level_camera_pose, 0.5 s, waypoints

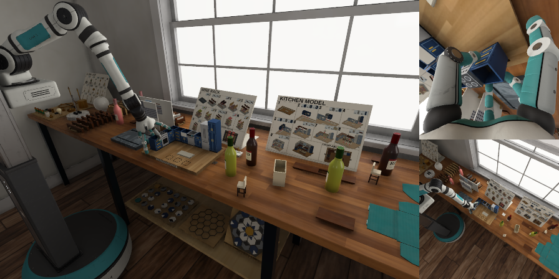R -336 536 1114, 21 94 27, -82 2 58, 60, tips 0 -39 147, 92 -30 143, 22 30 146, -22 30 147, -96 -31 142. Base. Camera 614, -3 45 89, 100 6 0
R416634528521594527418502558060t500500500i500500500m500500500r500500500l500500500 B500500500

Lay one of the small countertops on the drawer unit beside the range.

R416629528521594527418502558066t500498500i520494487m502503500r498503500l483495487
